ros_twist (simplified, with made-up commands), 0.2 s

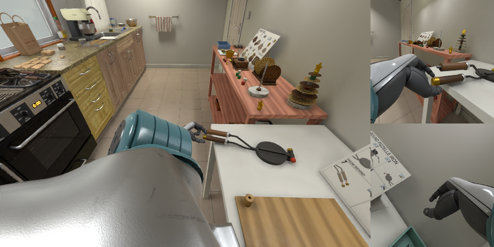R 624 -241 290, 49 11 -87, 84 19 50, 12, tips 15 28 124, 15 67 126, 6 44 74. L 283 604 25, 80 -22 -56, -44 -85 -30, 19, tips 15 -23 124, 15 -71 125, 6 -43 74. Base. Head 80 39. Camera 96 84 543, 14 77 -62, 98 -18 0

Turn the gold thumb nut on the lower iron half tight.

right_twist: {linear: {x: 0.000, y: 0.000, z: 0.000}, angular: {x: 0.00, y: 0.00, z: 0.00}}
right_gripper: {position: 0.012}
right_thumb: {thumb_x: 0.000, thumb_y: 0.000, thumb_z: 0.000}
right_index: {index_x: 0.000, index_y: 0.000, index_z: 0.000}
right_middle: {middle_x: 0.000, middle_y: 0.000, middle_z: 0.000}
left_twist: {linear: {x: 0.003, y: 0.004, z: -0.001}, angular: {x: -1.32, y: 0.66, z: -0.02}}
left_gripper: {position: 0.020}
left_thumb: {thumb_x: 0.000, thumb_y: 0.000, thumb_z: 0.000}
left_index: {index_x: 0.000, index_y: 0.000, index_z: 0.000}
left_middle: {middle_x: 0.000, middle_y: 0.000, middle_z: 0.000}
cmd_vel: {linear: {x: 0.000, y: 0.000}, angular: {z: 0.00}}
head: {pan: 0.00, tilt: 0.00}
